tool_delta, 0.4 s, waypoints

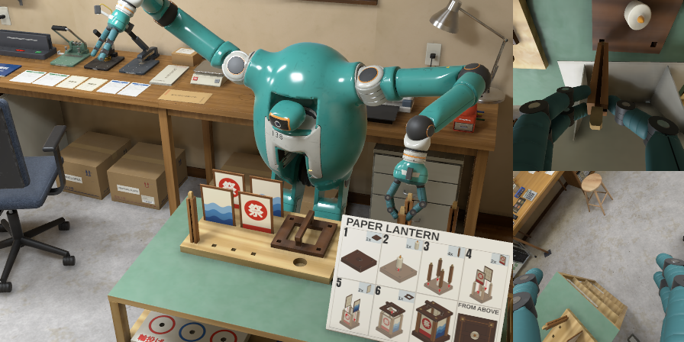R -499 696 1894, -51 75 -42, -33 28 90, 126, tips 0 -75 146, 12 74 147, -12 74 147. L 365 1004 1447, -18 92 -34, 92 3 -39, 15, tips 0 16 145, 12 -17 146, -12 -17 146. Base. Camera 1221, -1 51 86, 100 3 0

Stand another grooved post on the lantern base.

R500500500 L502496507500500500485t500475487i500522490m500520492 B500500500
